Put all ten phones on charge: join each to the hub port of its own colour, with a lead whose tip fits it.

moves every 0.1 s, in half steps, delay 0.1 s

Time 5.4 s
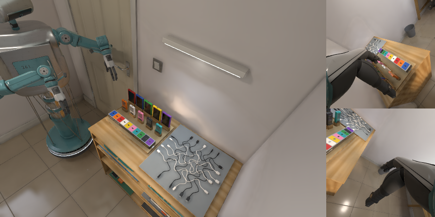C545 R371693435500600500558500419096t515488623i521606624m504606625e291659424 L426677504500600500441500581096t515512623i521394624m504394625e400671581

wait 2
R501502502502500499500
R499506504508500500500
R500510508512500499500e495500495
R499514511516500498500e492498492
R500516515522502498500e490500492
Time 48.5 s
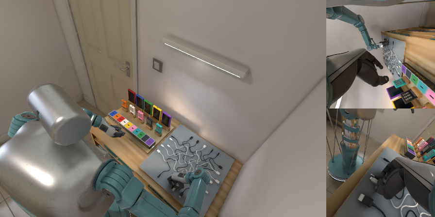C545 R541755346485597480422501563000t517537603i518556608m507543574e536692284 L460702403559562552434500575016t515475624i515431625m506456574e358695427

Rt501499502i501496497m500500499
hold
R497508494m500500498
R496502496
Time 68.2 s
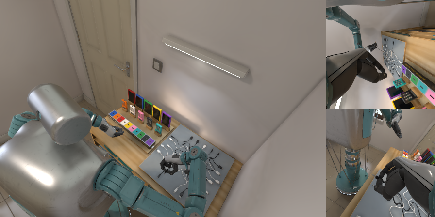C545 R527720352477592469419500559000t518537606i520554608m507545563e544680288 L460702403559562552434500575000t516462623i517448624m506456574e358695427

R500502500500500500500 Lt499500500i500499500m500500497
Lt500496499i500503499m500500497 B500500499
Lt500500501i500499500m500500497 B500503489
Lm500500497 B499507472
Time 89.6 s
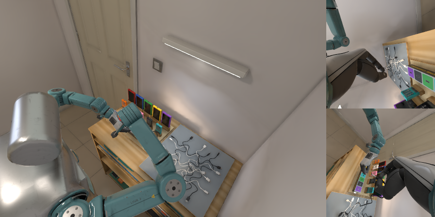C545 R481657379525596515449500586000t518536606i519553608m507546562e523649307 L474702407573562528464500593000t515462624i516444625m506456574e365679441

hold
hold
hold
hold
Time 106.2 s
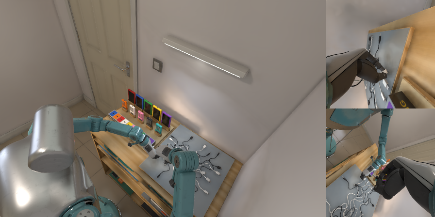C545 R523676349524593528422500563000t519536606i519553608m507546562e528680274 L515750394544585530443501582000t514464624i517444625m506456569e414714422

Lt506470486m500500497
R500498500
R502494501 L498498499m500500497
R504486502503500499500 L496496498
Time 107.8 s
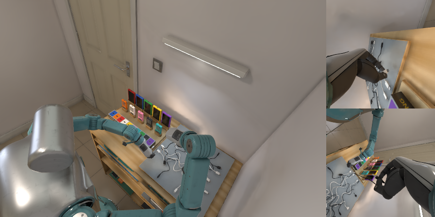C545 R532643352533585541422500562000t519536606i519553608m507546562e529658282 L507744391544585530443501582000t515464624i517444625m506455563e410714425

R503434499513502490500 L491498501
R504434500513502490500 L492498499
R503434499513500490500 L490498498
R503434499513500490500 L490498498
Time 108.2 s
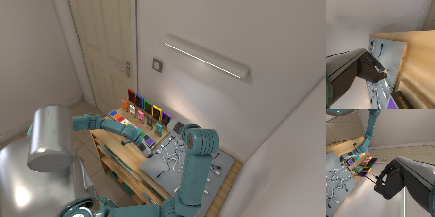C545 R533628352539578548422500563000t519536606i519553608m507546562e527650285 L505743391544585530443500582000t515464624i517444625m506455563e408714426

R503436499511500489500 L491498501
R504436500511500489500 L491498501
R504436502513500490500 L491498501
R502434501513500490500 L492498499
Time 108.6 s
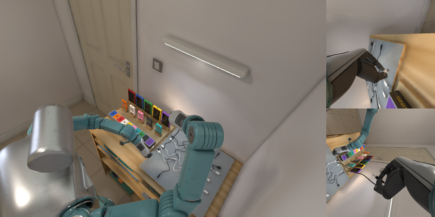C545 R534612353544570556422500562000t519536606i519553608m507546562e523639288 L503743391544585530443501582000t516464624i517444625m506455563e406714427

R503434499513502490500 L490498498
R503436499513502490500 L489498500
R504438500513500490500 L491498501
R504440500510500491500 L493498501
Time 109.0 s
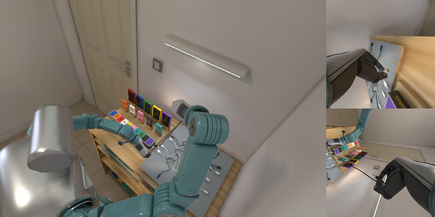C545 R535600353549563561422500563000t519536606i519553608m507546562e520632290 L501742391544585530443501582000t516464624i517444625m506455563e405714427

R503450499509500493500 L494498500
R500460500507500492500 L494498500
R502472501 L496498498
R502484501503502497500 L498498499
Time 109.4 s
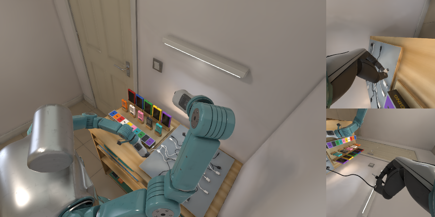C545 R536589353552556565422500562000t519536606i519553607m507546562e514624291 L500742391544585530443500582000t517464624i517444625m506455563e404715428

R500492500
hold
hold
hold
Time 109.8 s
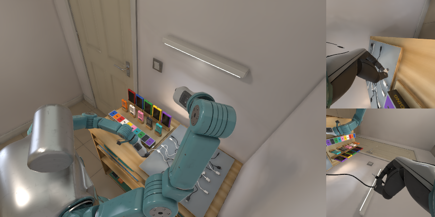C545 R536586353553554565422500563000t519536606i519553607m507546562e513622291 L499742391544585530443501582000t518464624i517444625m506455563e404715428

hold
hold
hold
hold
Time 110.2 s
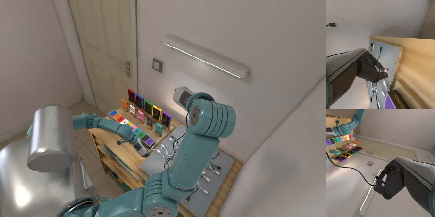C545 R536586353553554565422500563000t519536606i519553607m507546562e513623291 L499742391544585530443501582000t518464624i517444625m506455563e404714428

hold
hold
hold
hold
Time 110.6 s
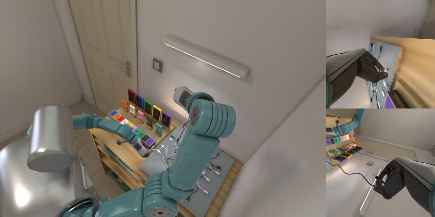C545 R536586353553554565422500563000t519536606i519553607m507546562e513623291 L499742391544585530443501582000t518464624i517444625m506455563e404714428

Lt503469486
hold
hold
hold
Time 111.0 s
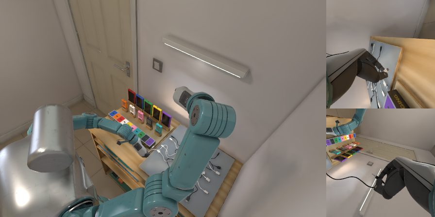C545 R536586353553554565422500563000t519536606i519553607m507546562e513623291 L499742391544585530443501582000t517464624i517444625m506455563e404714428

hold
hold
hold
hold
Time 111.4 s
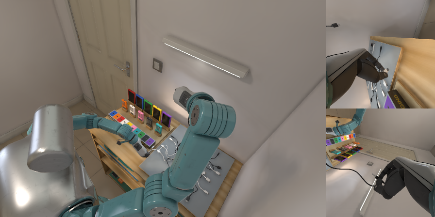C545 R536586353553554565422500563000t519536606i519553607m507546562e513623291 L499742391544585530443501582000t517464624i517444625m506455563e404714428

hold
hold
Rt499509496
hold
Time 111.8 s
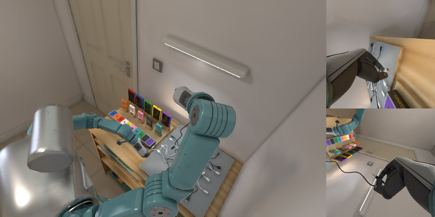C545 R536586353553554565422500563000t519536606i519553607m507546562e513623291 L499742391544585530443501582000t517464624i517444625m506455563e404714428

hold
hold
hold
hold
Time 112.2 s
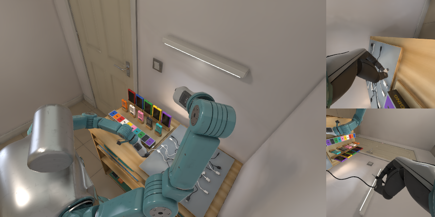C545 R536586353553554565422500563000t518536606i519553608m507546562e513623291 L499742391544585530443501582000t517464624i517444625m506455563e404714428

hold
hold
Lt502469485
hold
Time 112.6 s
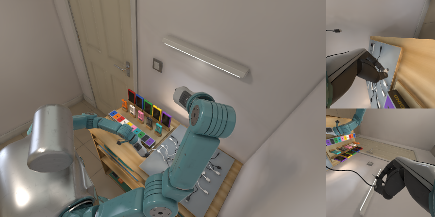C545 R536586353553554565422500563000t518536606i519553608m507546562e513623291 L499742391544585530443501582000t517464624i517444625m506455563e404714428

hold
hold
hold
hold
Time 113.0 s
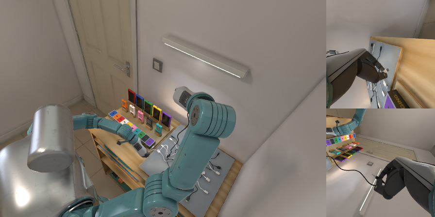C545 R536586353553554565422500563000t518536606i519553608m507546562e513623291 L499742391544585530443501582000t515464624i517444625m506455563e404714428

hold
hold
hold
hold
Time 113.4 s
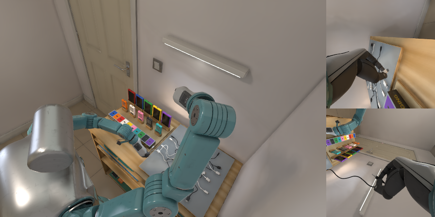C545 R536586353553554565422500563000t518536606i519553608m507546562e513623291 L499742391544585530443501582000t515464624i517444625m506455563e404714428

hold
hold
Lt506470486
hold
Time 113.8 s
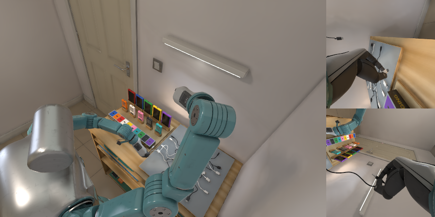C545 R536586353553554565422500563000t518536606i519553608m507546562e513623291 L499742391544585530443501582000t514464624i517444625m506455563e404714428

hold
hold
hold
hold
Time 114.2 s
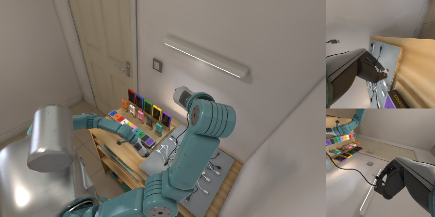C545 R536586353553554565422500563000t518536606i519553608m507546562e513623291 L499742391544585530443501582000t515464624i517444625m506455563e404714428

hold
hold
hold
hold
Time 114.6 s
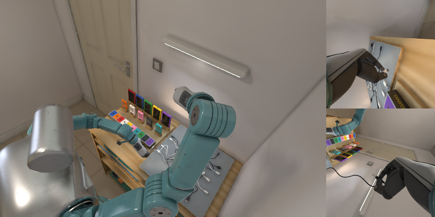C545 R536586353553554565422500563000t518536606i519553608m507546562e513623291 L499742391544585530443501582000t515464624i517444625m506455563e404714428

hold
hold
hold
hold
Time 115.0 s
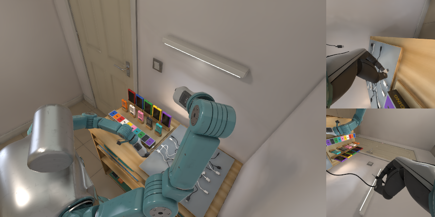C545 R536586353553554565422500563000t518536606i519553608m507546562e513623291 L499742391544585530443501582000t515464624i517444625m506455563e404714428

hold
hold
hold
hold
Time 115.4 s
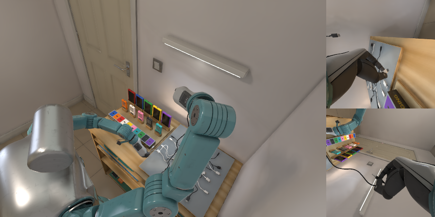C545 R536586353553554565422500563000t518536606i519553608m507546562e513623291 L499742391544585530443501582000t515464624i517444625m506455563e404714428

hold
hold
hold
hold
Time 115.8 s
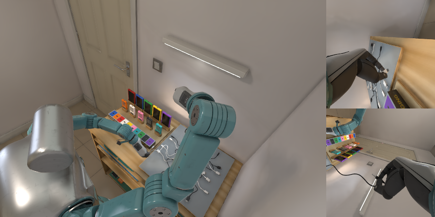C545 R536586353553554565422500563000t518536606i519553608m507546562e513623291 L499742391544585530443501582000t515464624i517444625m506455563e404714428

hold
hold
hold
Lt507469486i506530484
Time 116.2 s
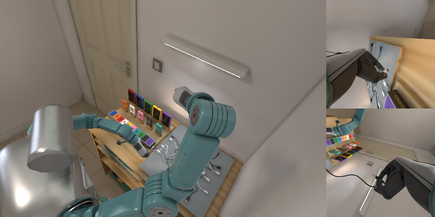C545 R536586353553554565422500563000t518536606i519553608m507546562e513623291 L499742391544585530443501582000t515464624i517444625m506455563e404714428

hold
hold
hold
Lt502469486
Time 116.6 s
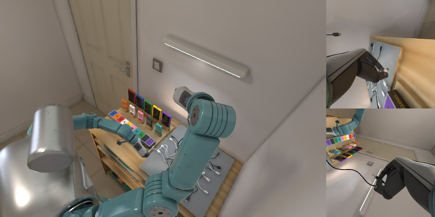C545 R536586353553554565422500563000t518536606i519553608m507546562e513623291 L499742391544585530443501582000t519464624i516444625m506455563e404714428

hold
Lt499470486
hold
hold
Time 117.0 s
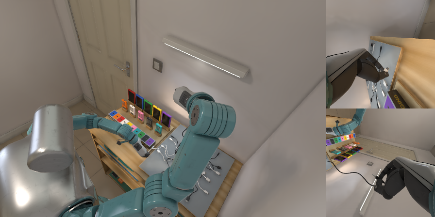C545 R536586353553554565422500563000t518536606i519553608m507546562e513623291 L499742391544585530443501582000t520464624i516444625m506455563e404714428

hold
hold
hold
hold
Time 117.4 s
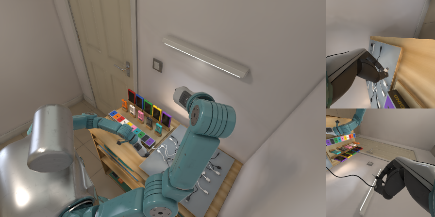C545 R536586353553554565422500563000t518536606i519553608m507546562e513623291 L499742391544585530443501582000t519464624i516444625m506455563e404714428

hold
Lt499470486i507531483
hold
hold
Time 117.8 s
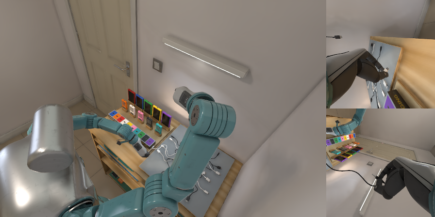C545 R536586353553554565422500563000t518536606i519553608m507546562e513623291 L499742391544585530443501582000t519464624i516444625m506455563e404714428

hold
hold
hold
Lt499470486
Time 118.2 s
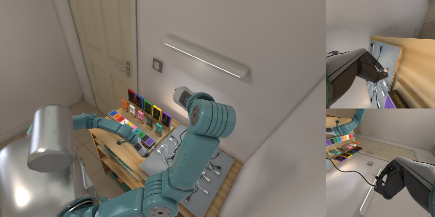C545 R536586353553554565422500563000t518536606i519553608m507546562e513623291 L499742391544585530443501582000t518464624i516444625m506455563e404714428

hold
hold
hold
hold
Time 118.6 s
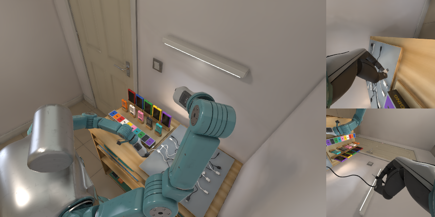C545 R536586353553554565422500563000t518536606i519553608m507546562e513623291 L499742391544585530443501582000t514464624i516444625m506455563e404714428

hold
hold
Lt509471486
hold
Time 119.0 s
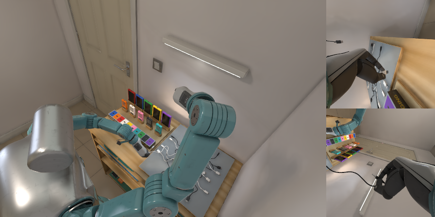C545 R536586353553554565422500563000t518536606i519553608m507546562e513623291 L499742391544585530443501582000t509463623i516444625m506455563e404714428

hold
hold
Lt511470487
hold
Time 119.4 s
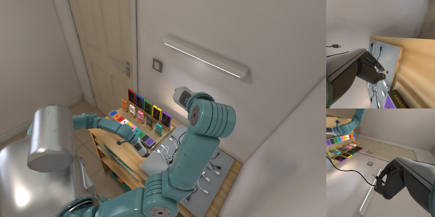C545 R536586353553554565422500563000t518536606i519553608m507546562e513623291 L499742391544585530443501582000t510464623i516445625m506455563e404714428

hold
L504502500498498504500
L511504500494498510500t511469486i506529484
L520508499487496516500
